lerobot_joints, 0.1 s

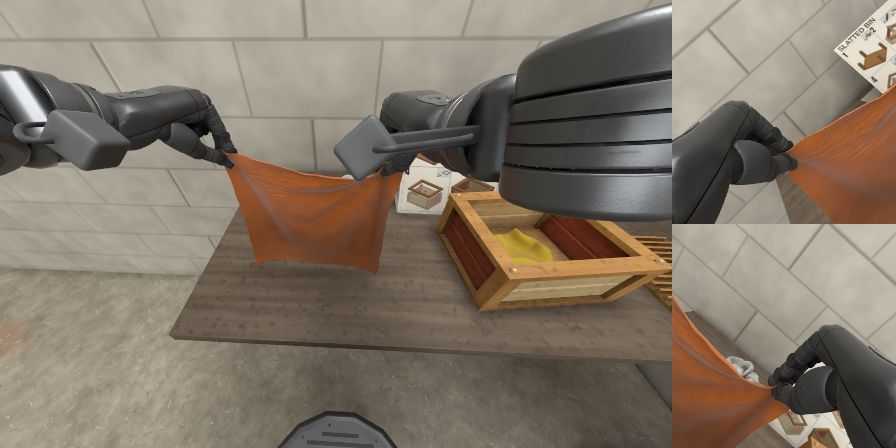R joints 148 38 -100 131 66 -71 90, 444 -48 307, 46 12 -88, 85 22 48, 0, tips 14 40 125, 23 47 125, 6 48 125, -10 43 56, -22 42 51. L joints 107 65 -56 133 70 -74 51, 456 182 307, 46 -16 -88, -82 30 -48, 0, tips 16 -43 125, 24 -51 126, 4 -45 125, -10 -43 56, -22 -42 51. Torso joints 184. Base. Head 3 35. Camera 161 5 469, 71 4 -70, 5 -100 -1
{"right_j1.pos": 148.5, "right_j2.pos": 38.0, "right_j3.pos": -100.3, "right_j4.pos": 131.5, "right_j5.pos": 65.9, "right_j6.pos": -70.6, "right_j7.pos": 90.2, "right_grip.pos": 0, "right_thumb_x.pos": 13.8, "right_thumb_y.pos": 39.8, "right_thumb_z.pos": 124.8, "right_index_x.pos": 23.5, "right_index_y.pos": 47.5, "right_index_z.pos": 124.7, "right_middle_x.pos": 6.0, "right_middle_y.pos": 47.9, "right_middle_z.pos": 125.2, "right_ring_x.pos": -10.3, "right_ring_y.pos": 43.2, "right_ring_z.pos": 55.9, "right_little_x.pos": -22.0, "right_little_y.pos": 42.1, "right_little_z.pos": 50.8, "left_j1.pos": 106.8, "left_j2.pos": 65.2, "left_j3.pos": -56.3, "left_j4.pos": 133.0, "left_j5.pos": 70.1, "left_j6.pos": -74.3, "left_j7.pos": 50.7, "left_grip.pos": 0, "left_thumb_x.pos": 16.1, "left_thumb_y.pos": -43.5, "left_thumb_z.pos": 125.3, "left_index_x.pos": 24.0, "left_index_y.pos": -51.2, "left_index_z.pos": 126.0, "left_middle_x.pos": 4.0, "left_middle_y.pos": -45.2, "left_middle_z.pos": 124.9, "left_ring_x.pos": -10.0, "left_ring_y.pos": -42.7, "left_ring_z.pos": 56.1, "left_little_x.pos": -21.8, "left_little_y.pos": -41.7, "left_little_z.pos": 51.0, "t1.pos": 183.8, "forward.pos": 0.0, "left.pos": 0.0, "turn_left.pos": 0.0, "pan.pos": 2.9, "tilt.pos": 35.4}

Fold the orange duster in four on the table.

{"right_j1.pos": 148.5, "right_j2.pos": 38.0, "right_j3.pos": -100.3, "right_j4.pos": 131.5, "right_j5.pos": 65.9, "right_j6.pos": -70.6, "right_j7.pos": 90.2, "right_grip.pos": 0, "right_thumb_x.pos": 16.9, "right_thumb_y.pos": 62.4, "right_thumb_z.pos": 115.4, "right_index_x.pos": 20.3, "right_index_y.pos": 38.0, "right_index_z.pos": 121.4, "right_middle_x.pos": 5.2, "right_middle_y.pos": 38.0, "right_middle_z.pos": 120.0, "right_ring_x.pos": -10.8, "right_ring_y.pos": 43.6, "right_ring_z.pos": 55.5, "right_little_x.pos": -21.5, "right_little_y.pos": 41.8, "right_little_z.pos": 51.3, "left_j1.pos": 106.9, "left_j2.pos": 65.0, "left_j3.pos": -56.3, "left_j4.pos": 133.1, "left_j5.pos": 70.0, "left_j6.pos": -74.5, "left_j7.pos": 51.1, "left_grip.pos": 0, "left_thumb_x.pos": 17.3, "left_thumb_y.pos": -66.6, "left_thumb_z.pos": 115.8, "left_index_x.pos": 20.1, "left_index_y.pos": -37.8, "left_index_z.pos": 120.6, "left_middle_x.pos": 5.1, "left_middle_y.pos": -37.4, "left_middle_z.pos": 119.5, "left_ring_x.pos": -10.2, "left_ring_y.pos": -43.0, "left_ring_z.pos": 56.0, "left_little_x.pos": -21.1, "left_little_y.pos": -40.8, "left_little_z.pos": 51.7, "t1.pos": 183.8, "forward.pos": 0.0, "left.pos": 0.0, "turn_left.pos": 0.0, "pan.pos": 3.0, "tilt.pos": 35.4}
